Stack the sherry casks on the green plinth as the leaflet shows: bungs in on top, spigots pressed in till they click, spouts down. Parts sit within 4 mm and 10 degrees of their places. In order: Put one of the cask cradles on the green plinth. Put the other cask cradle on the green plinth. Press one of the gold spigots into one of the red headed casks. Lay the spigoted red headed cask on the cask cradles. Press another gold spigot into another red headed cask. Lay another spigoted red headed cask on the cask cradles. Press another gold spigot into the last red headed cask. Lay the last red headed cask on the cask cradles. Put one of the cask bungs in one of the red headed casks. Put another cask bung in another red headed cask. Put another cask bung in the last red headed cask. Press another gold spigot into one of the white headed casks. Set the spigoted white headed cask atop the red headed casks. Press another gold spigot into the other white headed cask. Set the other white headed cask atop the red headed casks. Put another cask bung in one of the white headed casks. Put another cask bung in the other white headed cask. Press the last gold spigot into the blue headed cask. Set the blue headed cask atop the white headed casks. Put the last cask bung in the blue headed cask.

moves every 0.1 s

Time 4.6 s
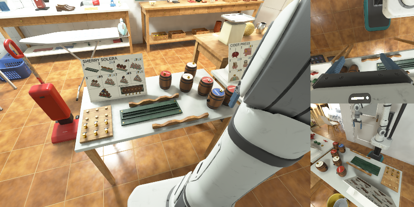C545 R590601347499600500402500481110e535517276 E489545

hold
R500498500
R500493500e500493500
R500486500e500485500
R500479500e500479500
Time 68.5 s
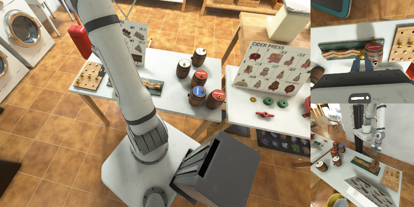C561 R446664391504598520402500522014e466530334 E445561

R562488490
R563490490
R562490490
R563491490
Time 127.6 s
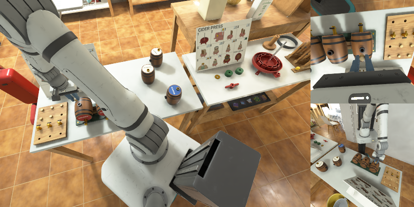C561 R390666348500600500404500473016e440534317 E445561

R501508496499501501500
R501510495
R501512496
R501513496
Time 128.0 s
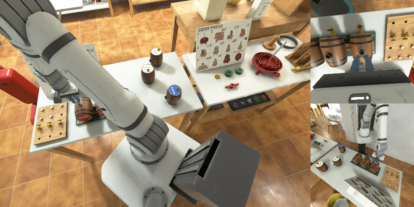C561 R390670346499600499404499474016e438536317 E445561

R501512497
R500508499
R500505500
hold
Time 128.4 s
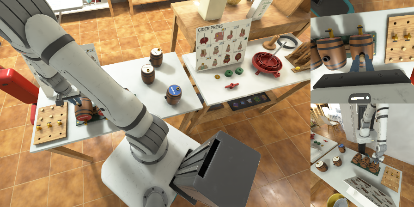C561 R390673345499600500404499474016e436538318 E445561

R500504500
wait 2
R500504500
R500506500
R500509500
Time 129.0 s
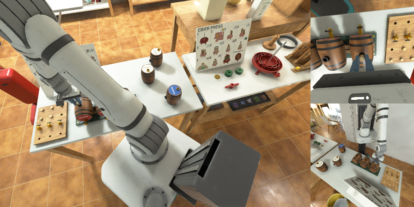C561 R390674345499600500404499474016e436538318 E445561

R500511500
R500513500
R499514500
R499514500
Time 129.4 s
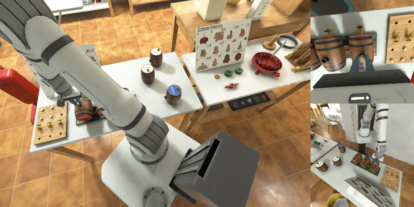C561 R390676346499600500404499474017e434539319 E445561

R499514500
hold
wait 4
R500511500
R500509500
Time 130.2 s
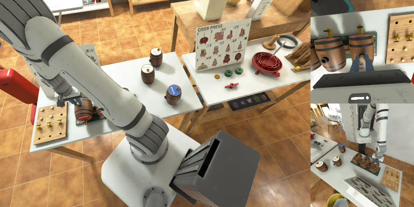C561 R390676346499600500404499474016e434539319 E445561

R500506500
R500503500
R500502500
R500500500
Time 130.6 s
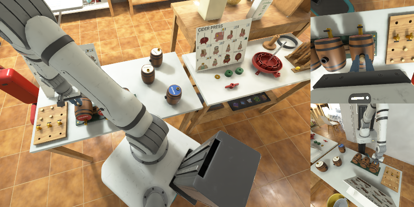C561 R390676345499600500404499474016e435539319 E445561

hold
R500500500500500500512
hold
hold
hold
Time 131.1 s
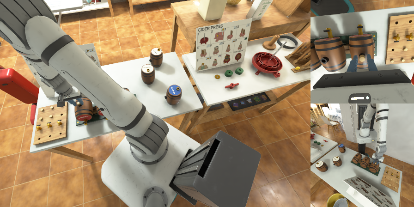C561 R390676345499600500404499474028e435539319 E445561

hold
hold
R500497500
R499492500500500500508
R493486499
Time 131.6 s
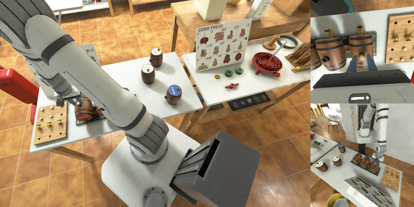C561 R390674345499600500403499474028e436538318 E445561

R485481498
R472483496
R460489496
R449502495
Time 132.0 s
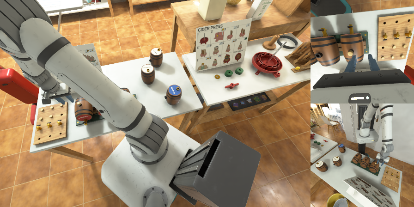C561 R377668344499600500404499474036e434538315 E445561

R443514496
R441524496
R442529497
R445533497
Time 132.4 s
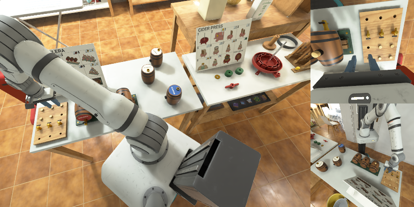C561 R357676343500600499404500474036e419553315 E445561

R447535497
R453533497
R461528497
R474519497
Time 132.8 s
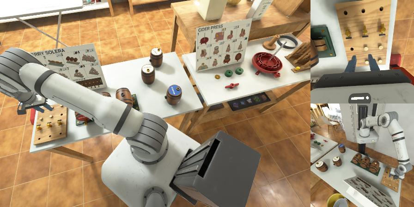C561 R336690341500600499404500474036e407573315 E445561

R485511498
R494505500
R498501500
hold
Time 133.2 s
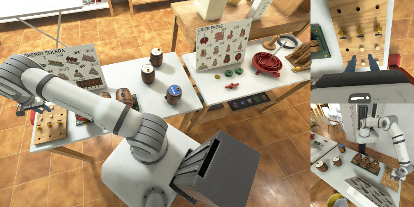C561 R333692341499600499404499474036e405579315 E445561

hold
hold
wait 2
R501504499
R501510498
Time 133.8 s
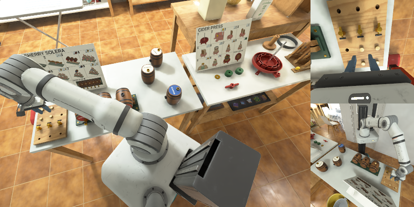C561 R333693340499600499404499474036e405578315 E445561

R501518496500500499500
R501523494
R502525494
R502522495
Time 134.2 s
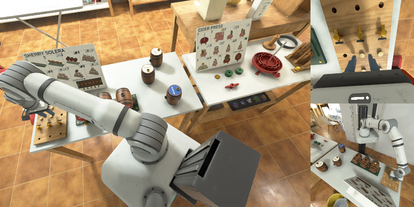C561 R334702338500600499404500474036e403584315 E445561

R501515498
R500508499
hold
hold
R500499500500500500464
